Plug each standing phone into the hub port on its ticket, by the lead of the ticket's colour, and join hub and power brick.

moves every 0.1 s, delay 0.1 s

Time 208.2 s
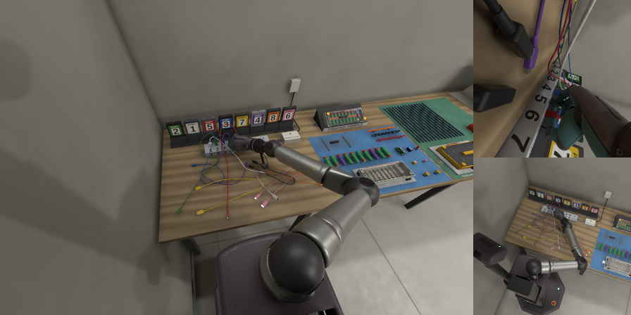C552 R498678419477542588403499475004t515534607i518560609m506545563r490543556l478542551e596635320

hold
hold
R500507501
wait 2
R500505502t504518489i504482489
R500503502t501507497i501494497
R500502502t500499500i500501500
R500500501t500496501i499503500
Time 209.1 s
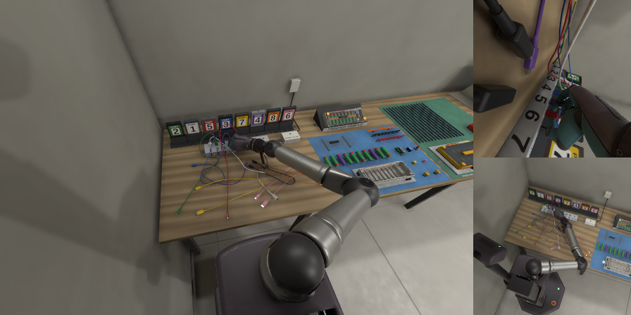C552 R498678419477542588403499474004t515534607i518560609m506545563r490543556l478542551e596636320

R500499500t500495500i499505500
R501497498t501493499i499508499m500499505r500498503l500499501
R502494494t502497499m500498507r500499503l501498505
R503490489i499506500m500498507r500498506l500499504
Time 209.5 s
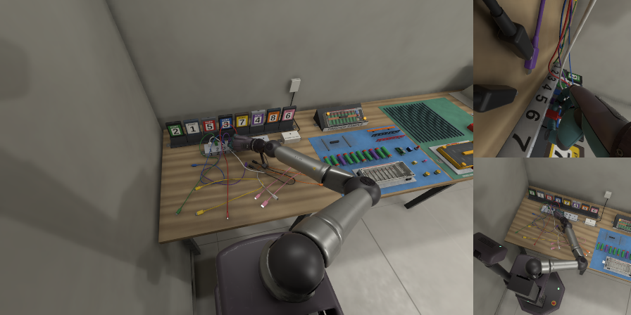C552 R499678418477542588403500475013t515527607i517566608m506544566r490542558l478541552e597634319

R505483482i500501500m500500506r500499504l500499503
R507477477500500500500t501501500i500498500m500500504l500500502
R508473475499498499500m500500503r500500502
R508472475498495499500r500500502l501500502
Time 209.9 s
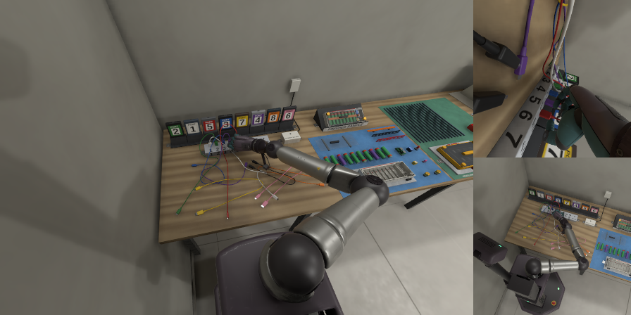C552 R500673413478542588403500475013t517527607i517568608m506543573r490541563l478540556e601626316

R508474480496490498500i500499500r500500502
R508479485495486497500r500500502l500500502
R507484490493481496500
R507487494492479495500l500500501
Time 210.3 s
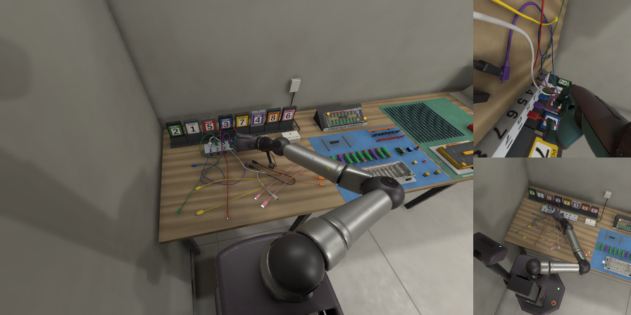C552 R502666407472545585405501468012t517528607i517567608m506543574r490541565l478539558e603624313

R507489497491477495500
R507490498491477495500
R507491497492476495500
R506491497492476494500
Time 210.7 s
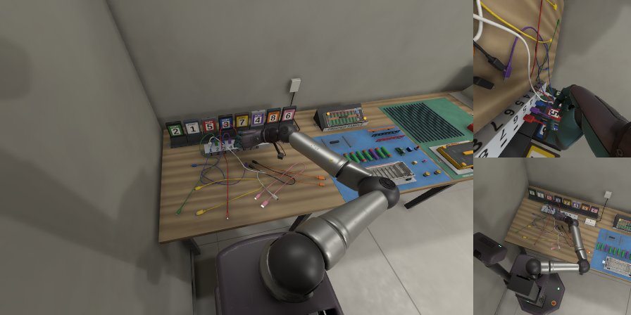C552 R504663405456554571415501447012t517528607i517566608m506543574r490541566l478539559e602626315

R506491497493476493500
R506491497493476492500
R506492497494476492500
R506492497494476491500
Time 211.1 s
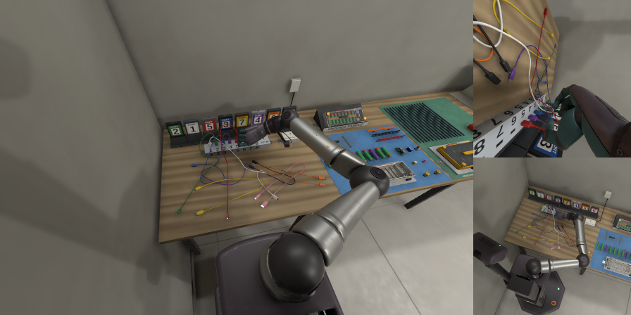C552 R506660404443564551434502425012t517528607i517566608m506543574r490541566l478539559e595621325

R506493496494477491500
R506493496494477490500
R506494496495477490500
R506494497496476490500
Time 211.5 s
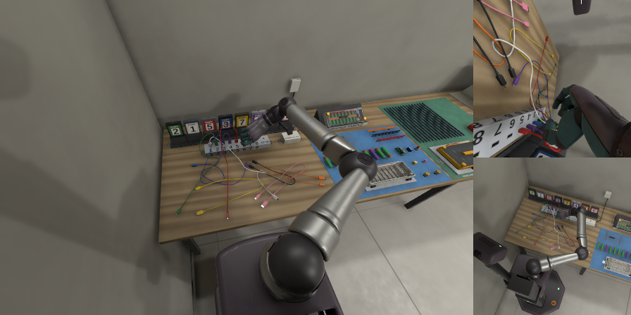C552 R507659402439571534453502412012t517528607i517566608m506543574r490541566l478539559e588617332

R506494496497476490500
R506494496498476490500
R506494495499477489500
R506495495499477489500
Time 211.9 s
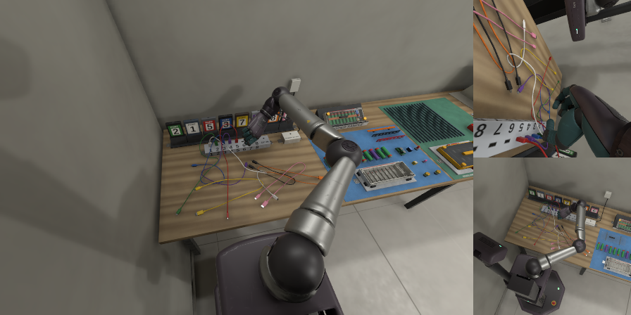C552 R509658401440579515477502403012t517528607i517566608m506543574r490541566l478539559e578612340

R505495495499477489500
R505496495500476489500e465479516
R505497495501476489500e464467513
R505497495502476490500e461454509
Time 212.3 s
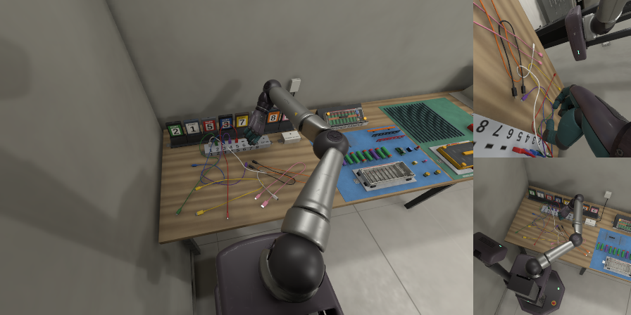C552 R512657399449586499506502400012t517528607i517566608m506543574r490541566l478539559e566605347

R506497495502477490500e460453506
R506497494503477490500e461455503
R506497494504477490500e466463501
R506497494504477490500e471472500
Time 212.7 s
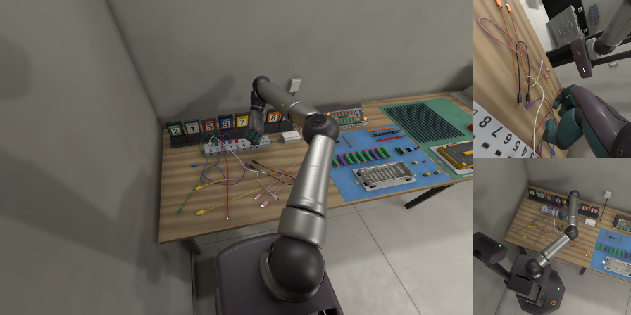C552 R514656397458590490528502404012t517528607i517566608m506543574r490541566l478539559e557593348

R506499494504476490500
R506500494505476491500
R506501493506476491500
R505501493507477492500
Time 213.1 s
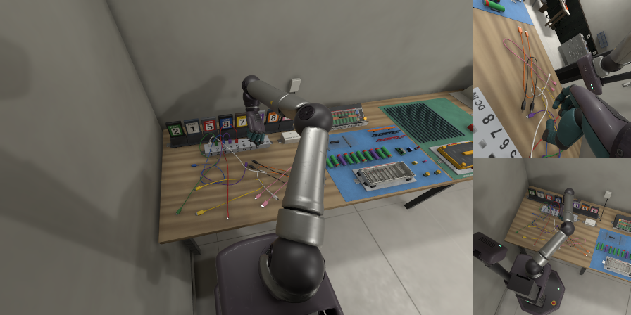C552 R516656395471595485552502414012t517528607i517566608m506543574r490541566l478539559e550585348

R505501493507477492500
R505502493507477493500
R505503493508476493500
R506503493508476493500
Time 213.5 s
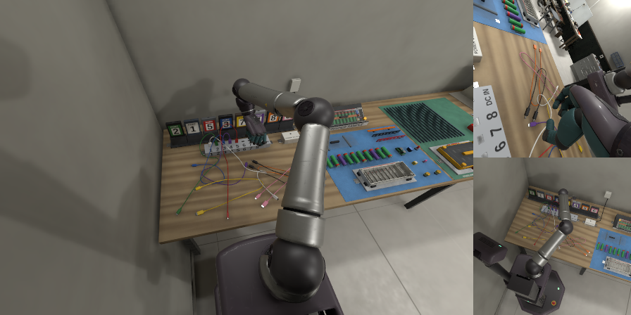C552 R518657393483598486572502430012t517528607i517566608m506543574r490541566l478539559e548579346

R506504493509476494500
R506504493509477495500
R505505492509477496500
R505506492510477496500
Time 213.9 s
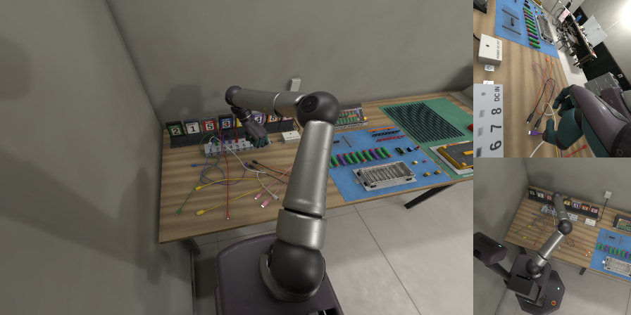C552 R520658392493599492587502451012t517528607i517566608m506543574r490541566l478539559e548573343

R505507493510476497500
R505507493510476497500
R506507493510476498500
R505508494511477498500
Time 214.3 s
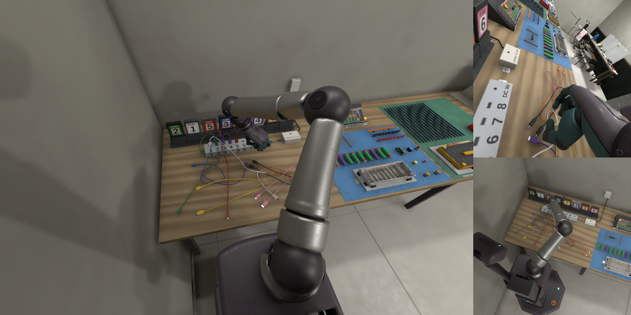C552 R522661390498600502598502478012t517528607i517566608m506543574r490541566l478539559e551566338

R505509494511477499500
R505510494510477500500
R505511494510476501500
R505512494510476502500
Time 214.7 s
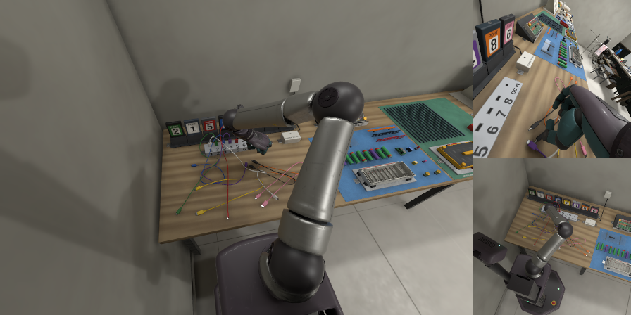C552 R523664389498599512600502500012t517528607i517566608m506543574r490541566l478539559e553562334

R505513494510476502500
R505513495510477502500
R504514495510477503500
R503514496510477504500e519499491
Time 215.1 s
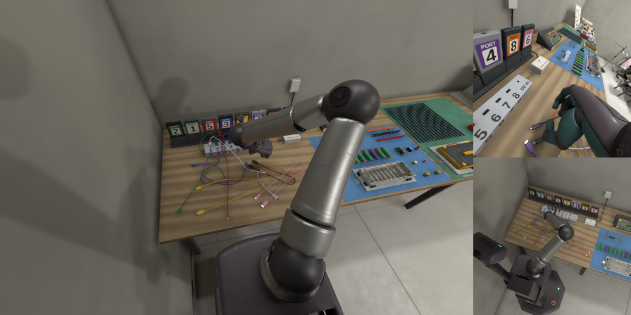C552 R525668388491597523596502529012t517528607i517566608m506543574r490541566l478539559e558558329

R503515496509476505500
R503517497509476506500
R503518497509476506500
R502518497509477506500
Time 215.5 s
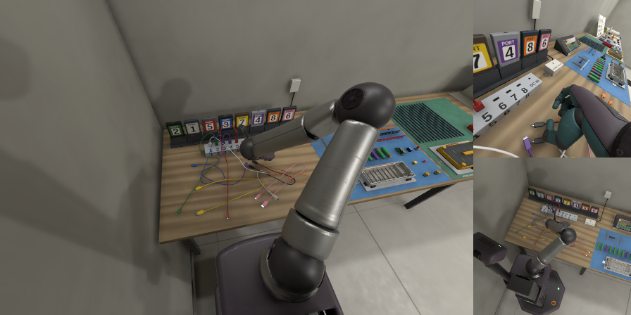C552 R525673388480594529585502553012t517528607i517566608m506543574r490541566l478539559e565560327

R502517497508479506500
R502514498507481505500
R501511498505485504500
R501507498504489503500
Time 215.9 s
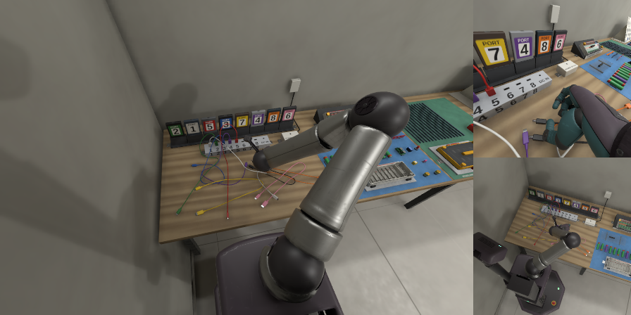C552 R525679387468590530571501571012t517528607i517566608m506543574r490541566l478539559e573565325

hold
hold
R500500499
hold
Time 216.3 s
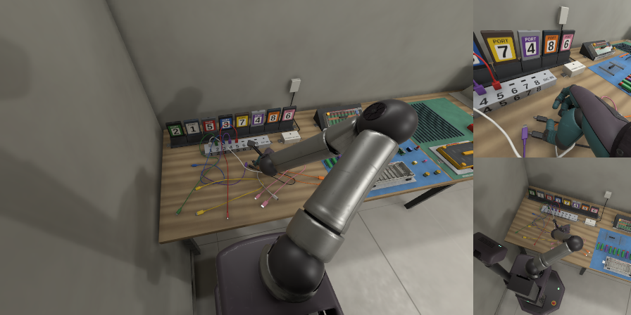C552 R525680387464588530566501575012t517528607i517566608m506543574r490541566l478539559e576566324

hold
R496501503500499500500
R490504507500498499500
R482507512499496498500e491510515
R475510517499495497500e484512521
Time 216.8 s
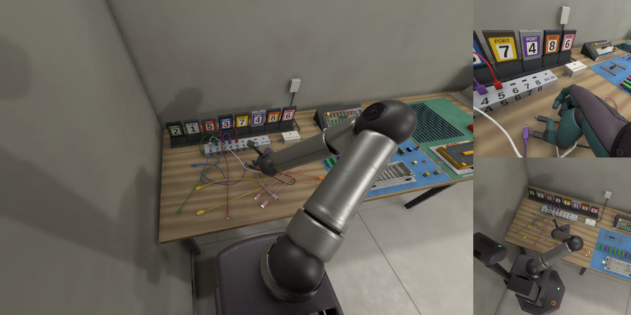C552 R524680388464588530565501576012t517528607i517566608m506543574r490541566l478539559e575567325

R471511519498494497500e480513523
R470512519499494497500
R475513516499495498500
R482514512
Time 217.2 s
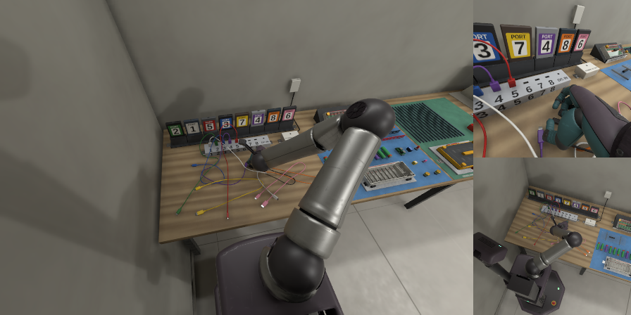C552 R516684394465590526560500580012t517528607i517566608m506543574r490541566l478539559e570571332

R490514507500498499500
R495513502
R500509499
R504505496
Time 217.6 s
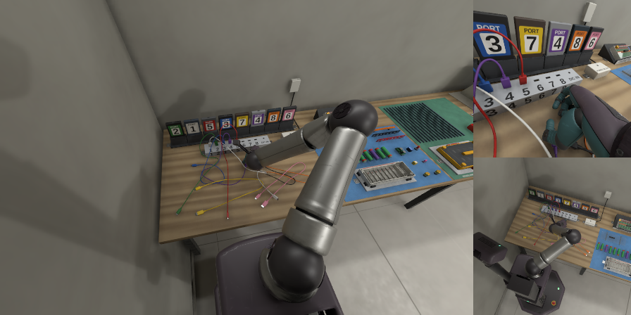C552 R512688397465590525558500582012t517528607i517566608m506543574r490541566l478539559e567575336

R509502493
R514501490
R517501489
R518501488t498499500
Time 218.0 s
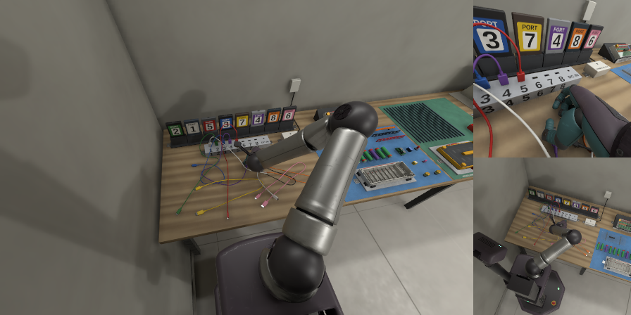C552 R514690395465590525558500582012t519528606i517566608m506543574r490541566l478539559e569576336

R518501488
R518500488
R516500489t497499500
R513500491
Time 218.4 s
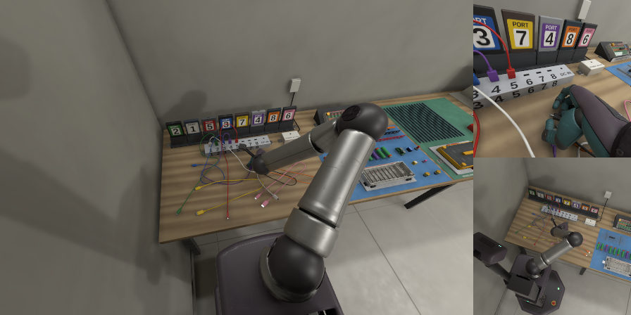C552 R519690392465590525558500582012t519528606i517566608m506543574r490541566l478539559e572575333

R509500494
hold
hold
R501500498500500500500t498500501
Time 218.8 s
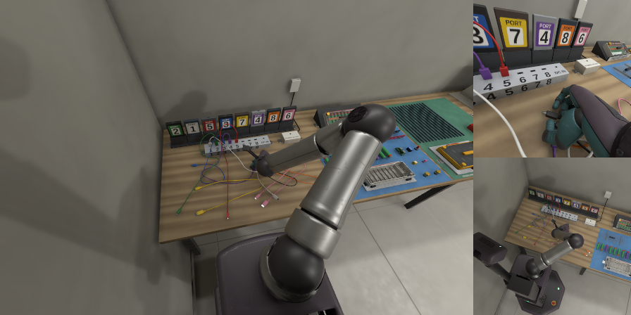C552 R522690390465591525558500582013t517527606i517566608m506543574r490541566l478539559e574574331

hold
R500500499
hold
Rt501505500i501495500
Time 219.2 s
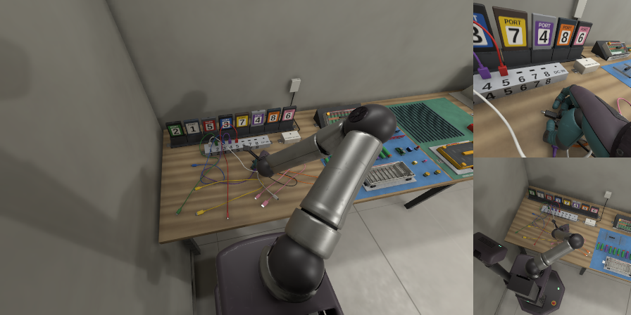C552 R522690390465591524558500582013t516527607i517566608m506543574r490541566l478539559e574574331

hold
Ri500495500
Ri500495500
Rt500502499i500495500
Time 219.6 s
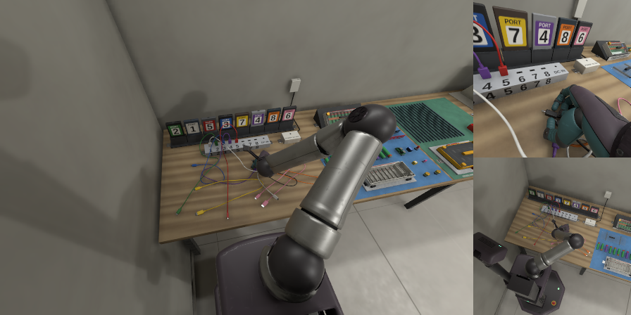C552 R522690390465591524558500582006t517531607i518562608m506543574r490541566l478539559e574574331

Ri501495500
Rt500503500i500499500
Rt501504498i501496497m500500499
R500500499t502509495i502491494m500500497r500500497l501500498
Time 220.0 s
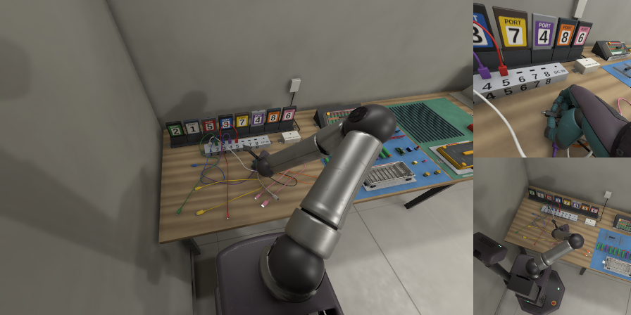C552 R522690390465591524558500582002t517533607i519557608m506543574r490541566l478539559e574574331

R500501499i502490494
R500502499t501508496i502490495m500500497r500500497l501501497
Rt500509496m500500497r500500497
R500502499i501490495m500500497l500500498
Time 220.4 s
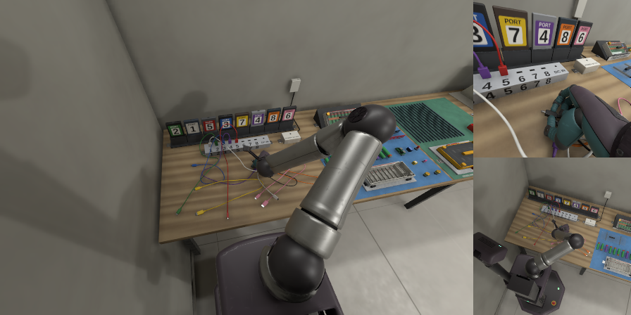C552 R522690390465591524558500582000t518534606i519556607m507543571r490541563l479540557e575575331

R500502499m500500497r500500497l500500498
R500503499t501511495i501489494m500500497l500500498
Rt501513493i502487492m500500497r500501497l500501498
R500502499t501515492i502485491m500500497l500501498
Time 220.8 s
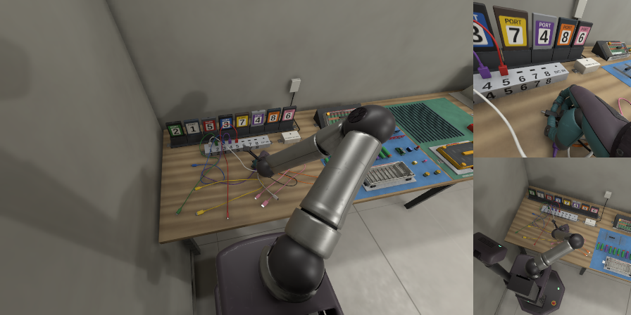C552 R522690390465591525558500582000t518535606i520556608m507543567r490541560l479540554e575575332

Rt501517491i500483489m500501498r500501498l500501498
Rt502519489i502481487m500501498r500501498l500501498
Rt504521487i504480484m500501499
Rt504521487m500501499r499501499
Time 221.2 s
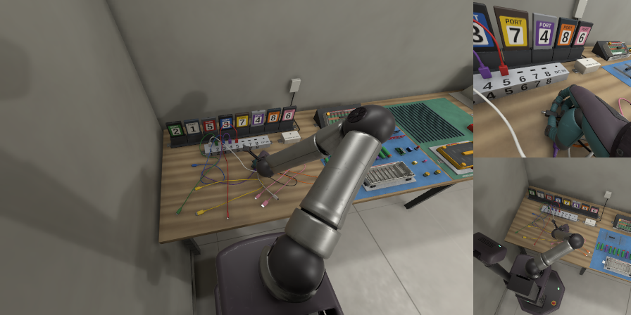C552 R522690390465590525558500582000t517535606i519556608m507544564r490542557l478542551e575575332

hold
hold
R501499499
R501496499
